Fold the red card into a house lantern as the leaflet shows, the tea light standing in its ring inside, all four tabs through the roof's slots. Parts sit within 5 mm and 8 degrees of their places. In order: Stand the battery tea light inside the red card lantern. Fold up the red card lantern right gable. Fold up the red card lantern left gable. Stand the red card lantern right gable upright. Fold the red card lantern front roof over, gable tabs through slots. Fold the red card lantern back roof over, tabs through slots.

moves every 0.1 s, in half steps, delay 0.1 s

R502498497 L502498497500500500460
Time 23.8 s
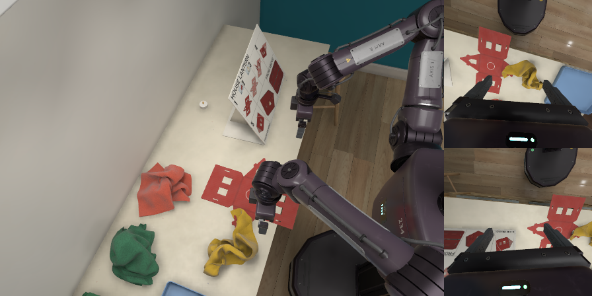C559 R554729410500600500482500402110e626639422 L517716325500600500482500402110e565618263

R506500499499502502500 L505486496500492500460
R509504501495504504500 L509468494502480501460
R513510502491504506500 L513446494502458501500
R519516503486506510500 L516426494500434500500
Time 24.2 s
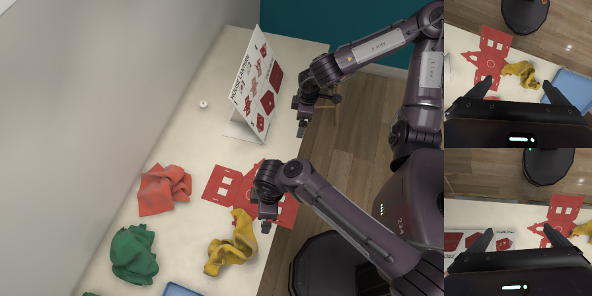C559 R556730410497600496480496402110e630643424 L518709324500600500500500400102e567616259

R517522499482506510500 L507420493502414501464e490502475
R511528490482502510500 L495430490503400499500e462518475
R503532478483498508500 L478448483506390499500e458520480
R496532466481494507500 L464466479507388500500
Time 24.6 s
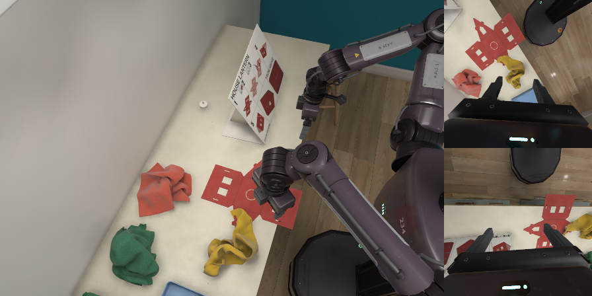C559 R558737409490598482479481404110e638652427 L517694322499600502567503426066e562618253

R494530458483490508500 L455478473511390502500
R493528452486488507500 L447486468515390503500
R490524446487484506500 L437492461519390500500e469526460
R486522441488478507500 L428496457523390498500e467530455
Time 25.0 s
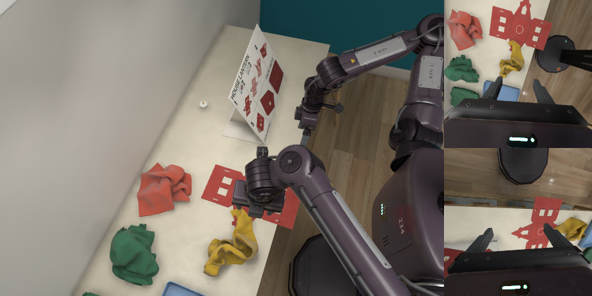C559 R555743399487594469489468406110e637658430 L505691316493599510600507502066e555623245

R483520441491476506500 L424498455527392496500e465536451
R483518441494474506500 L425498453529392493500e467538448
R488512449498476503500e458552520 L438498457527404491500
R493506460501478503500e458516509 L450498463523420491500
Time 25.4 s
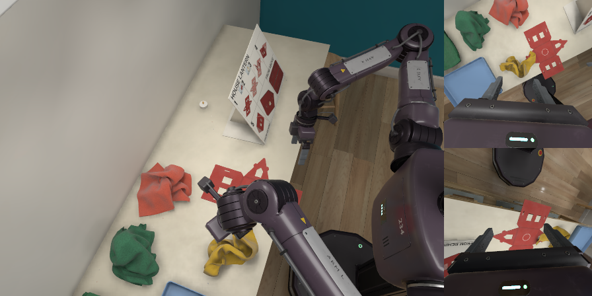C559 R551747387490592463509464407110e629669435 L488691307486597522567493574066e549630234

R496504466502480504500e462478499 L459498468523430491500
R495504468504478505500 L454496468527428489500
R494504465507474504500 L442496457533414483500
R492504464511470502500 L432498451538402479500
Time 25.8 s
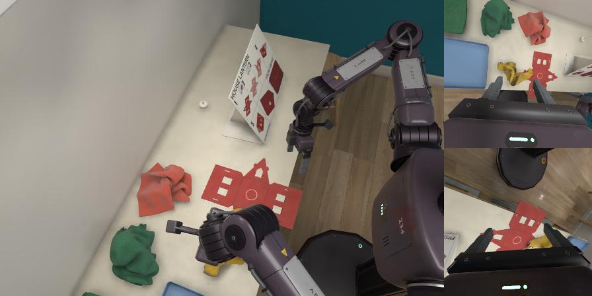C559 R549749380494593465526467409110e619661434 L477690300480593531513471595066e545638226

R491504473515468503500 L429498451541398474500
R494502484519468503500 L431496452545400472500
R497500498523470505500 L434496452547404469500
R498496511526470505500 L434494452549406465500e485536486
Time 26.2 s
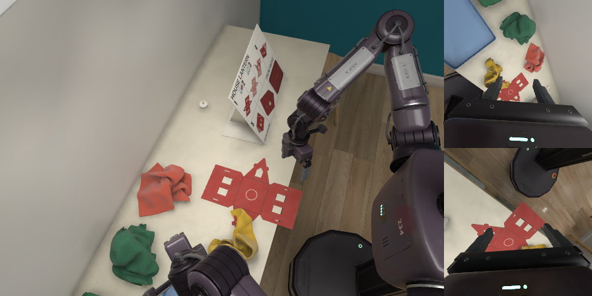C559 R547750376499598478548481414110e606648427 L460690289472586542439450562066e541648219

R496492524528474504500 L433494453550406464500
R495492530527478503500 L433494453552408460500
R498494525521484501500 L431496452555412457500
R499496516513490502500e482494488 L434496454552420457500
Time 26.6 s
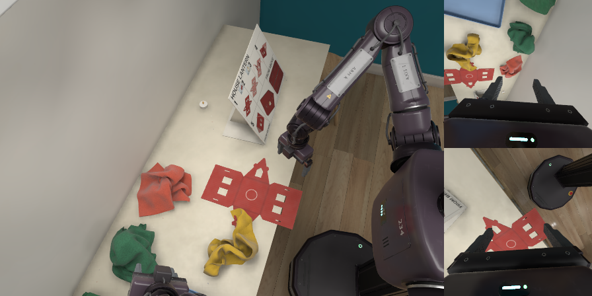C559 R546749381500600497562498422110e600640420 L444689279465578552407466487066e538655218

R502496508507496500500e487504498 L443496460550428461500
L458496470540444469500
L478498483524468482500
L493496496510486492500
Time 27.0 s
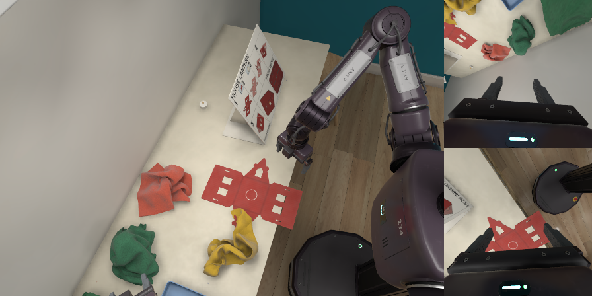C559 R546748382500600500564500423110e599640420 L434689272460571558417499444066e534660220

R502500501 L501496498
hold
hold
hold
R503498499
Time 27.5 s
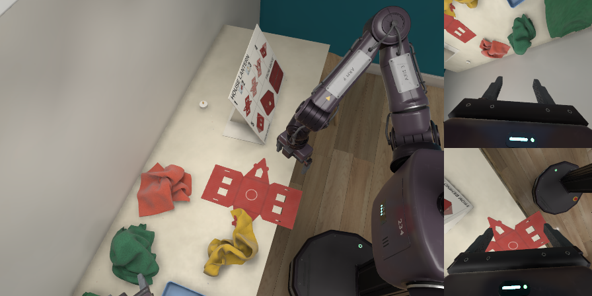C559 R546748382500600500564500423110e599640420 L434689272459571558418500442066e534660221

hold
R506498499 L507498500
L509498501
R504498501
hold
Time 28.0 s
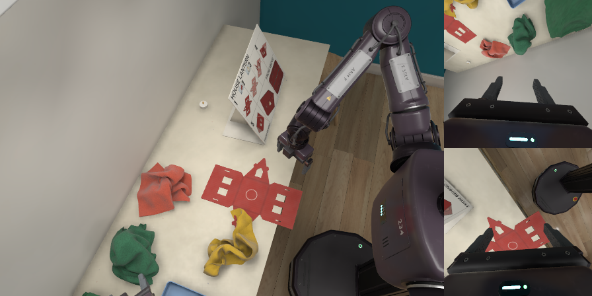C559 R546748382500600500564500423110e599640420 L434689272459571558418500442066e535660220

hold
hold
B502497496
B505489486
B509478474
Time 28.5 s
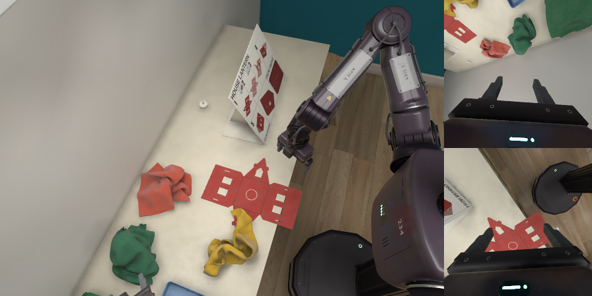C559 R547748383500600500563500422110e601640423 L434689274460571558418500443066e532660224

R501502510 B513468462
B517459451
B520452442
B521447435
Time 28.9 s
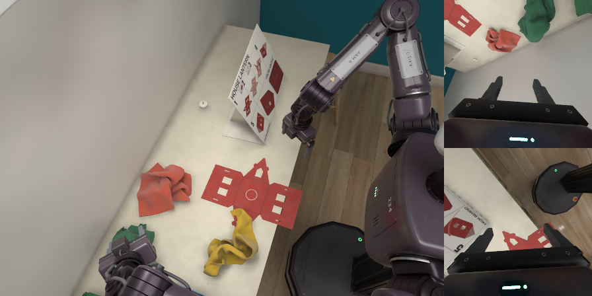C559 R554748410500600500553500415110e615640443 L428689316468571563411500454066e519660257

B522442430
B523440428
B523440427
B523441428
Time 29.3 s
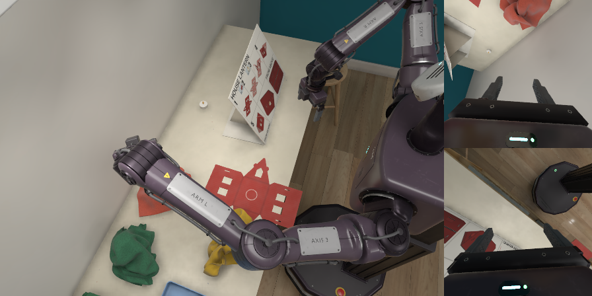C559 R575748450500600500533500406110e642640470 L431689385482571568403500474066e507660308

B522443432
B520449438
B518456446
B515464456
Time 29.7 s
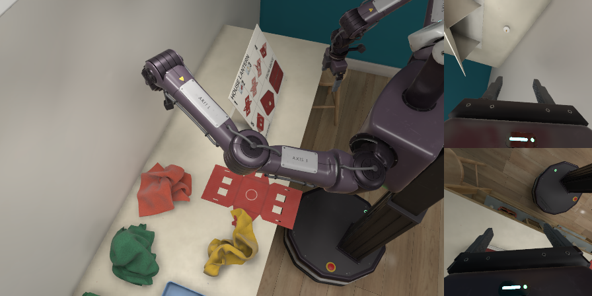C559 R602748483500600500513500401110e670640488 L449689449496571570400500494066e506660355

B511473467
B507483479
B504493491
hold
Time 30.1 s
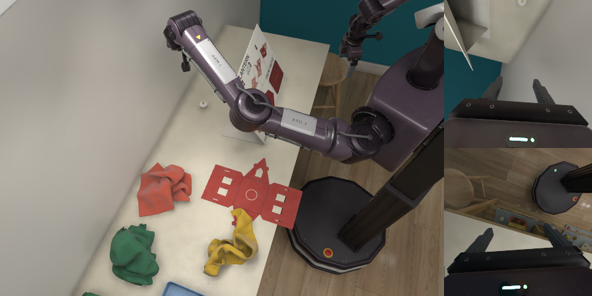C559 R616748496500600500505500400110e681640493 L460688475502571570400500503066e508660372

hold
hold
hold
hold
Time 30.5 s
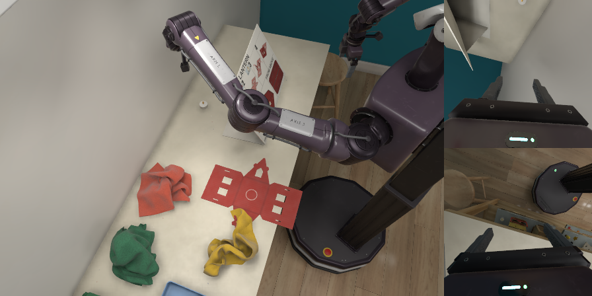C559 R615748494500600500505500400110e680640493 L459689474502571571400500503066e508660372

hold
L502498497
hold
hold
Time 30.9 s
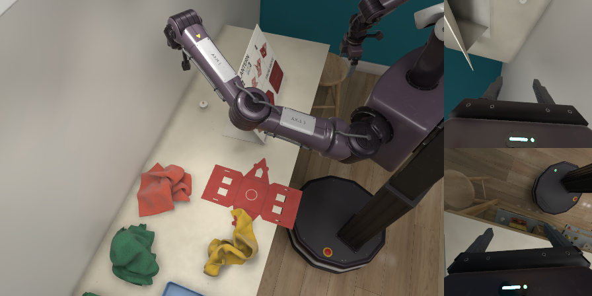C559 R615748495500600500505500400110e680640493 L459689475502571571400500503066e508660373

L504516498
L504538498
L503568499
L503590499
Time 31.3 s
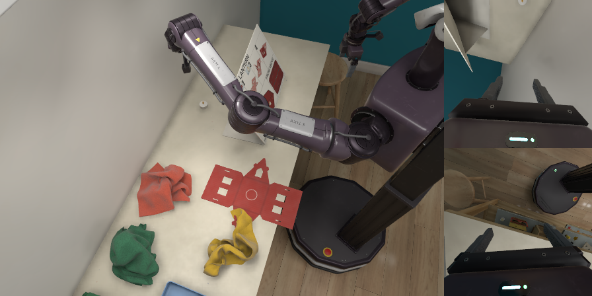C559 R615748495500600500505500400110e680640493 L459694475502571571400500503066e506665370

L504602498
L504604498
L503602499
L503602499
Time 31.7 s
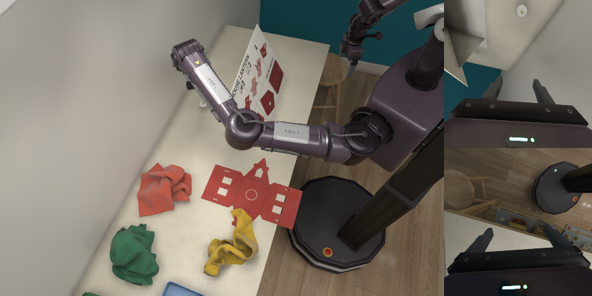C559 R615748495500600500505500400110e680640493 L459717475502571570400500503066e504677365

L504604498e499540497
L506602499
L503602499
L503604499
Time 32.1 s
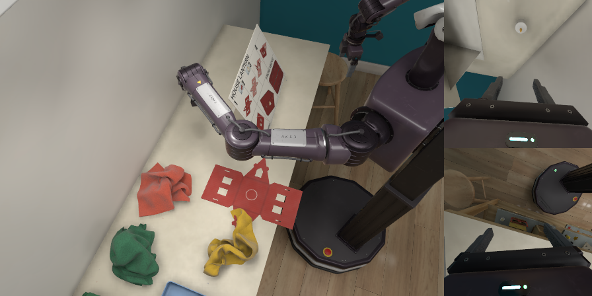C559 R615748495500600500505500400110e680640493 L460741475503571571400500503066e503686364

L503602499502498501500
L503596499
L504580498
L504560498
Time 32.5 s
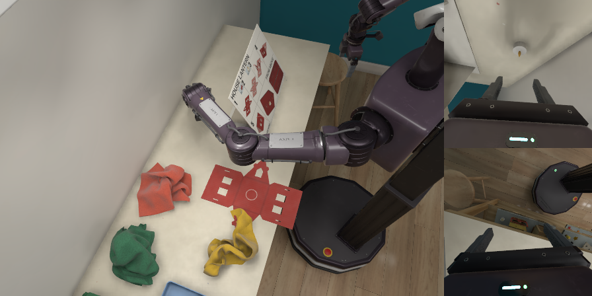C559 R615748495500600500505500400110e680640493 L460763475502571571400500503066e504696367

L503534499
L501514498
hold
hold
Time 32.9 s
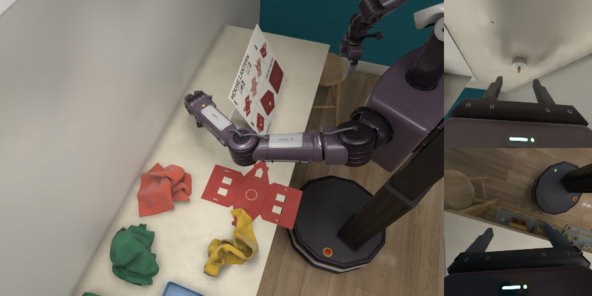C559 R615748495500600500505500400110e680640493 L460770475502570571400500502066e505698368

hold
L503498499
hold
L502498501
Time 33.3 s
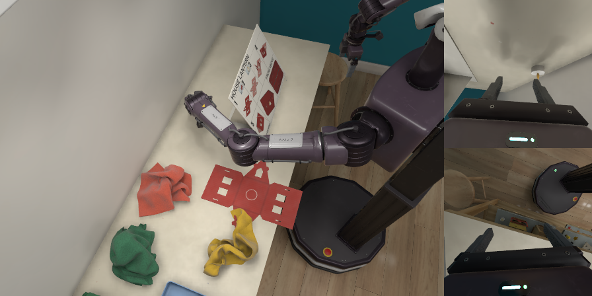C559 R615748495500600500505500400110e680640493 L460770475502570571400500502066e505698368

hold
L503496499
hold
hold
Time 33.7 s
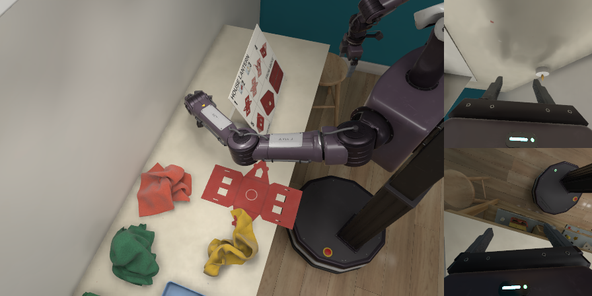C559 R615748495500600500505500400110e680640493 L460770475502570571400500502066e505698368

L496498502500494500491
L487498506502488501500
L477498509506480502500
L466498511509472501500
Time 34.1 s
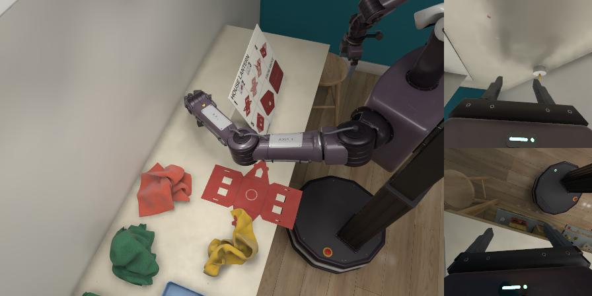C559 R615748495500600500505500400110e680640493 L457770477495569572400500493066e505700368

L462498514509470501500
L462498514508468503500e505512515
L462500514508468503500e505510518
L466502516508472503500
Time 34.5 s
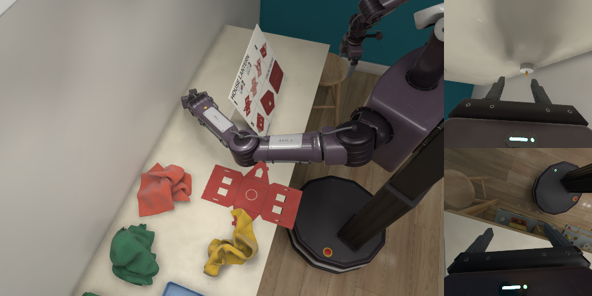C559 R615748495500600500505500400110e680640493 L448770481477564573405500470057e506703370

L475512517506480502500
L483524515503488502500
L490534512502494501500
L495532511502498501500
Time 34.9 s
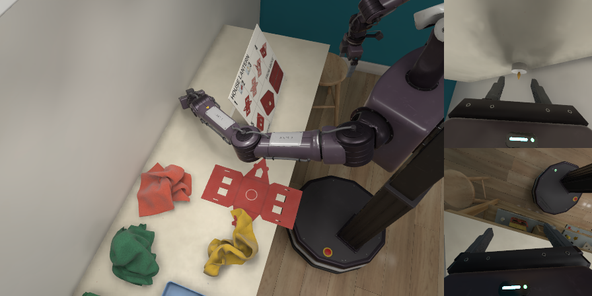C559 R615748495500600500505500400110e680640493 L443775484469562572408500460057e509707377

L497526508
L499518504
L502510501
L503504499
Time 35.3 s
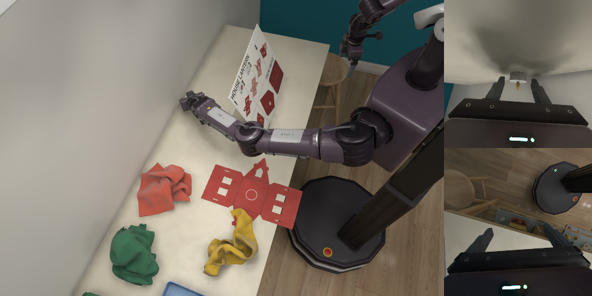C559 R615748495500600500505500400110e680640493 L442780486469562572408500460057e511709382

hold
hold
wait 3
L503496495
hold
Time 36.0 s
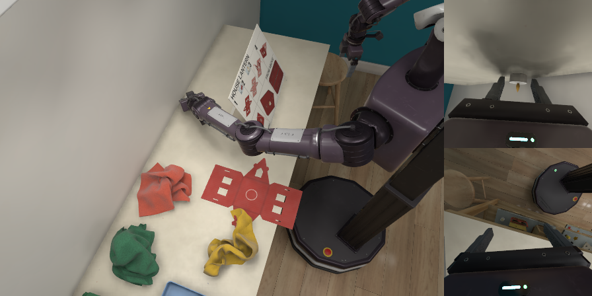C559 R615748495500600500505500400110e680640493 L442780486468562572408500460057e511709382

hold
hold
L504498498500500500473
hold
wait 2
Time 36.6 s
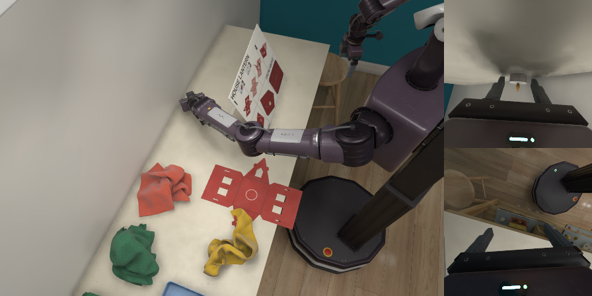C559 R615748495500600500505500400110e680640493 L442780486468562572408500460043e511709382

hold
hold
L503492495
L505484492
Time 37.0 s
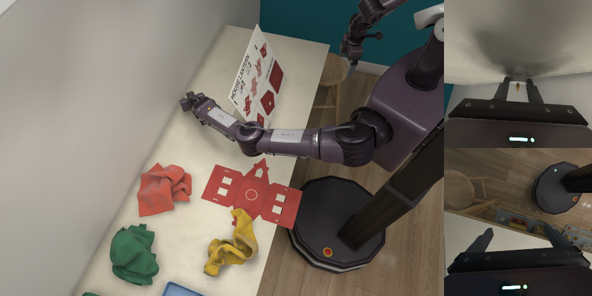C559 R615748495500600500505500400110e680640493 L442780486468562572408500460036e511709381

L508476477
L512470453
L514470435
L514476428
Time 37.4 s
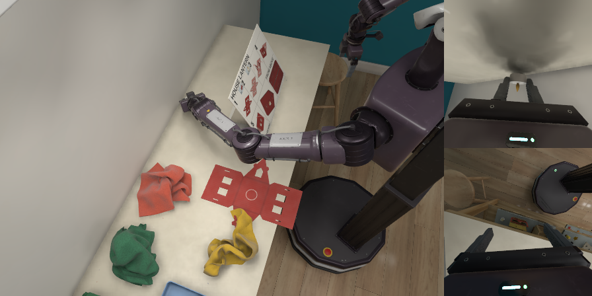C559 R615748495500600500505500400110e680640493 L444775479468562572409500460036e507707367

L511486443
L506492468
L505498489
hold
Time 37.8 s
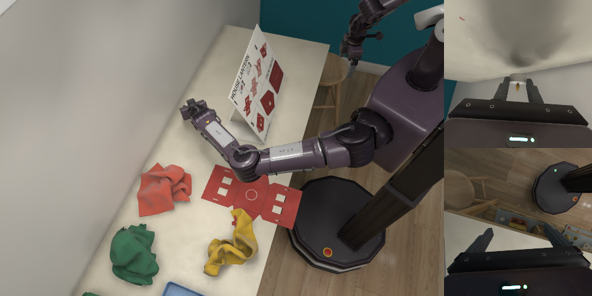C559 R615748495500600500505500400110e680640493 L445773469468562572408500460036e506705357

hold
hold
L502496497
B497499502
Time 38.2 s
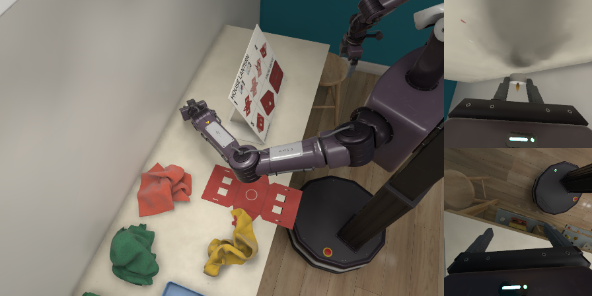C559 R615748495500600500505500400110e680640493 L445773469468562572408500460036e506705357

B488496509
B475491519
B462486528
B453482534
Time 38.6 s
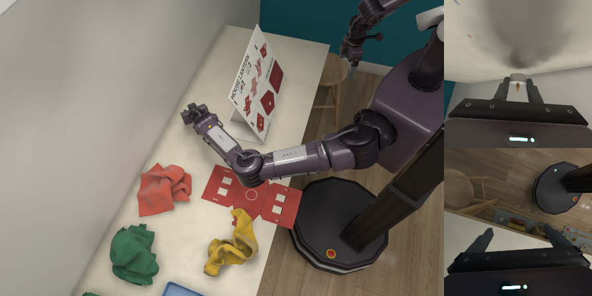C559 R617748491501600500509500400110e685640491 L448774458466562571410500456036e517705345

B447479538
L503498502 B444478541
B445478541
B449480538
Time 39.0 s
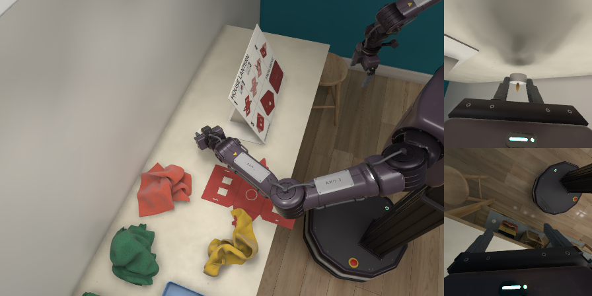C559 R629748477500600500520500402110e694640486 L465773424457562566416500446036e546705321

B456483533
B466487526
B478492517
B491497507
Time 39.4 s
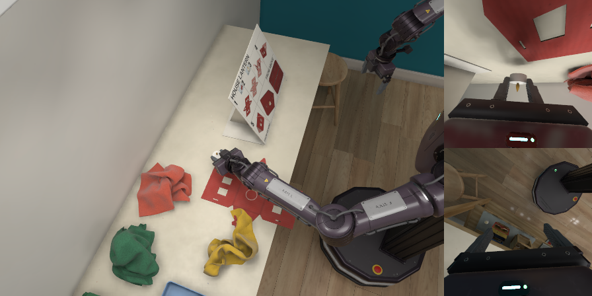C559 R637748469500600500529500404110e700640483 L480772400451561562421500438036e567705308

hold
hold
hold
hold
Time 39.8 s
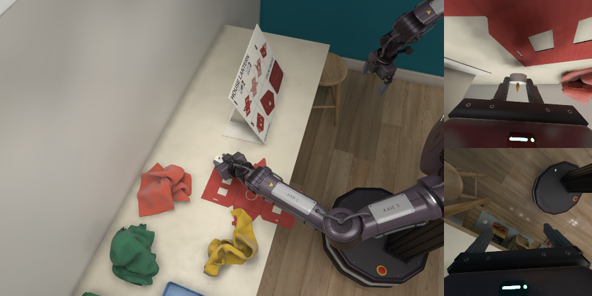C559 R636748469501600500530500405110e700640483 L479774400451562561422500438036e567705308

hold
hold
hold
hold
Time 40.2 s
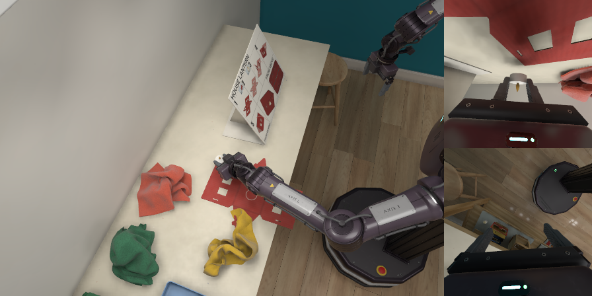C559 R638748468500600500530500405110e701640483 L480773399451562562422500438036e567705307

hold
hold
R504498501
R504498505500502500500
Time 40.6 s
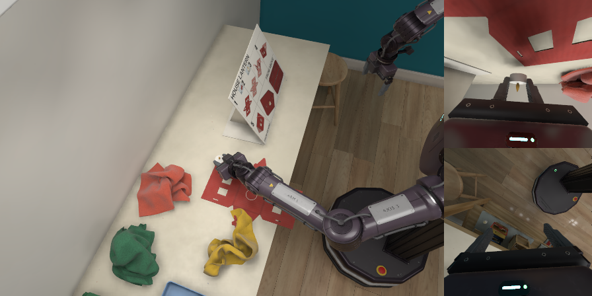C559 R637748468500600500530500405110e701640483 L480773399451562562422500438036e567705307

R505496510502504501500
R506494516501506503500
R508492520501506503500e516500498
R512492525502508504500e519496496
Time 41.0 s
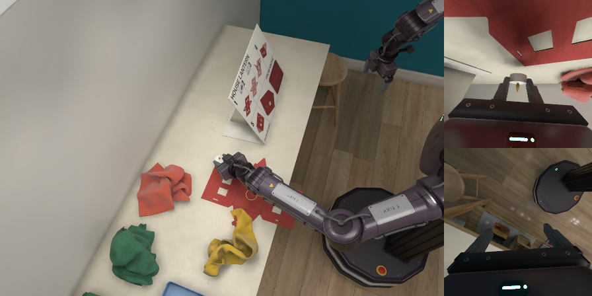C559 R638747471499600500527501404110e704641483 L480773399451562562422500438036e567705307

R515490529502510504500e524500496
R515490531501512506500e530504498
R516490534501514506500e532506499
R519490536500514507500e535508497
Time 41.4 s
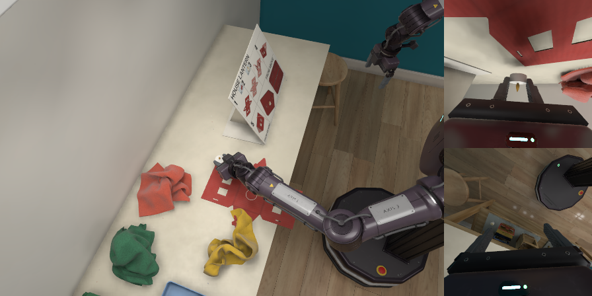C559 R641745478496600502519502402110e712642483 L480773399451562562422500438036e567705307

R520492535500514507500e540512497
R522492531500516507500e540516497
R524494530497516508500e542520499
R523498527495514508500e542524499
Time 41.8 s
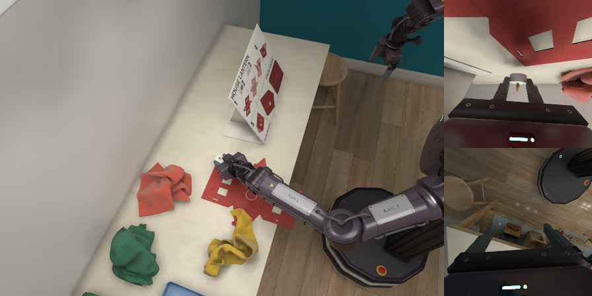C559 R645744485490599502507503400110e723646482 L480773399451562562422500438036e567705307

R522504521493514510500
R519506515493514510500
R515510510492512509500e534540503
R511514502489508510500e532548506
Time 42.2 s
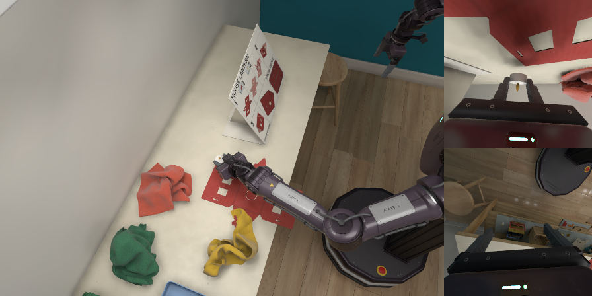C559 R649745490482598498497497400110e733654481 L480773399451562562422500438036e567705307

R505516496488506511500e527554506
R499520487488504511500e523560508
R492522480486502510500e516564513
R486522474487498508500e502562516
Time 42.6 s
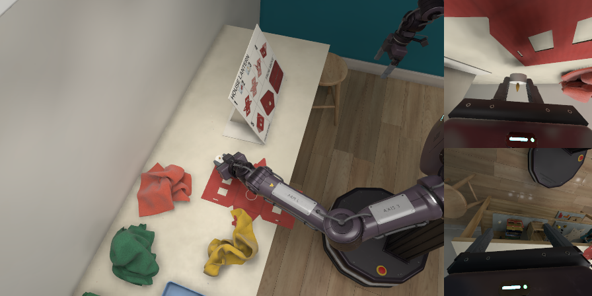C559 R649749488474596489493487401110e739665482 L480773399451562562422500438036e567705307

R479522467487494508500e498564518
R473522461487492508500e490568519
R468520458489488510500e482562520
R466518454490486508500e472554520
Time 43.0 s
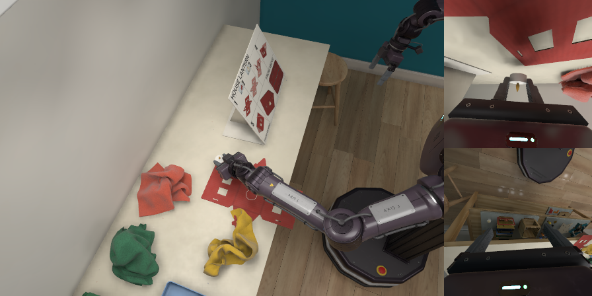C559 R643754481469592478499477403110e737678485 L480773399451562562422500438036e567705307

R465514451491484506500
R465512451492480505500e459544523
R465510451495478504500e451536523 Le497496508
R467508452499476502500e449526524
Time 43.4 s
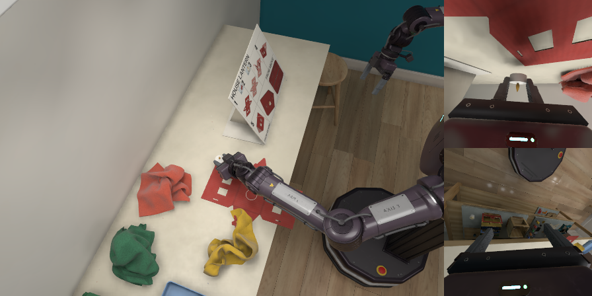C559 R635758471468589468514471405110e730687490 L480773399451562562422500438036e567705308

R467506455503474502500e441518524
R471504460504474501500e441508521
R480504465507476497500e440502518
R484504473509476497500e439492517
